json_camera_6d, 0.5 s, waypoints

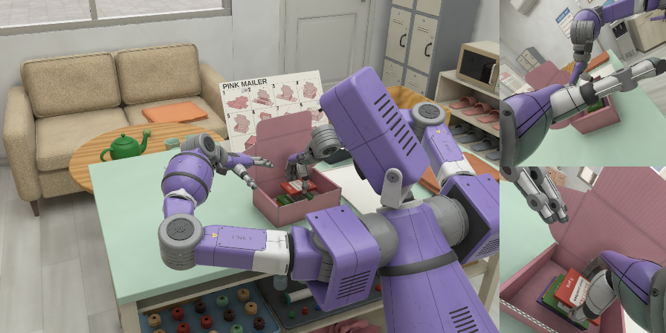R 148 57 1497, 0 88 48, -48 -42 77, 63, tips 16 8 125, 21 86 126, 4 86 125, -13 85 122. L -10 59 1376, 18 78 60, -73 51 -45, 96, tips 122 -2 32, 27 -142 99, 4 -151 104, -17 -143 100. Base. Camera 1679, -1 -88 -48
{"right": {"position": [0.148, 0.057, 1.497], "rotation": [-0.879, 0.232, -0.416, -0.476, -0.419, 0.773], "gripper": 0.063, "thumb": [0.016, 0.008, 0.125], "index": [0.021, 0.086, 0.126], "middle": [0.004, 0.086, 0.125], "ring": [-0.013, 0.085, 0.122]}, "left": {"position": [-0.010, 0.059, 1.376], "rotation": [0.659, 0.360, -0.661, -0.732, 0.511, -0.451], "gripper": 0.096, "thumb": [0.122, -0.002, 0.032], "index": [0.027, -0.142, 0.099], "middle": [0.004, -0.151, 0.104], "ring": [-0.017, -0.143, 0.100]}, "base": [0.000, 0.000, 0.000]}

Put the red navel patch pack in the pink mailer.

{"right": {"position": [0.145, 0.086, 1.514], "rotation": [-0.881, 0.230, -0.412, -0.472, -0.419, 0.775], "gripper": 0.048, "thumb": [0.015, 0.021, 0.124], "index": [0.021, 0.079, 0.126], "middle": [0.004, 0.082, 0.125], "ring": [-0.013, 0.083, 0.122]}, "left": {"position": [-0.009, 0.059, 1.376], "rotation": [0.658, 0.360, -0.661, -0.732, 0.511, -0.450], "gripper": 0.096, "thumb": [0.122, -0.001, 0.031], "index": [0.027, -0.142, 0.099], "middle": [0.004, -0.151, 0.105], "ring": [-0.017, -0.142, 0.100]}, "base": [0.000, 0.000, 0.000]}
